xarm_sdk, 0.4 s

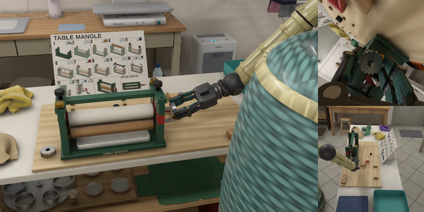R 570 -484 101, 67 66 -35, -75 58 -33, 46. Base. Camera 65 462 706, 46 -74 -49, -84 -54 2
arm.set_servo_cartesian([569.8, -484.0, 101.3, -136.6, 61.5, -88.1])
arm.set_gripper_position(352)
base.move(0.0, 0.0, 0.0)

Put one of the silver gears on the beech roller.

arm.set_servo_cartesian([529.5, -458.9, 85.0, -166.9, 83.3, -121.6])
arm.set_gripper_position(286)
